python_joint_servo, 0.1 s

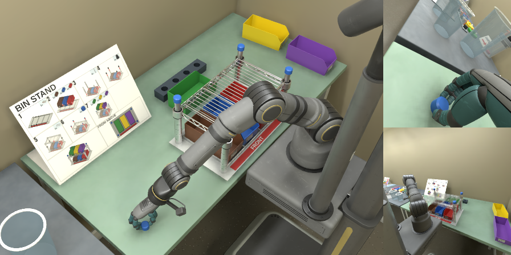R joints -63 47 0 88 -14 8 16, 309 506 19, 0 0 -100, 50 87 0, 19, tips 13 23 104, 18 55 105, 3 54 105. Torso joints 580. Base. Camera -201 884 1146, 44 -51 -74, -75 -66 1
arm.servo_j([-1.094, 0.823, 0.006, 1.537, -0.244, 0.142, 0.281])
arm.gripper.move(0.019)
arm.move_thumb(0.013, 0.023, 0.104)
arm.move_index(0.018, 0.055, 0.105)
arm.move_middle(0.003, 0.054, 0.105)
torso.move(0.580)
base.move(0.000, 0.000, 0.000)

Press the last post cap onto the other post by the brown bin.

arm.servo_j([-1.093, 0.808, 0.009, 1.544, -0.244, 0.150, 0.280])
arm.gripper.move(0.004)
arm.move_thumb(0.014, 0.036, 0.100)
arm.move_index(0.017, 0.048, 0.102)
arm.move_middle(0.003, 0.051, 0.103)
